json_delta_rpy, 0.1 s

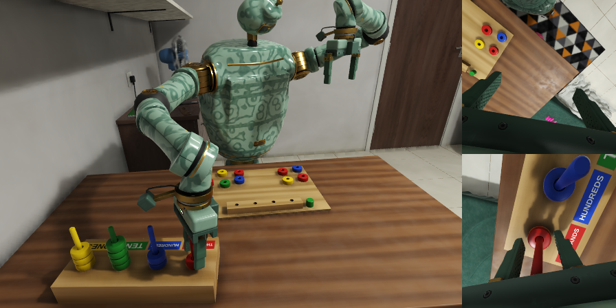R 606 -481 78, 1 -12 -99, -100 0 -1, 46. L 381 167 326, 0 0 -100, 0 100 0, 110. Camera 996 -588 477, -81 42 -42, 48 87 -5

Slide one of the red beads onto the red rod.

{"right": {"position": {"x": -0.5, "y": 1.1, "z": 0.4}}}
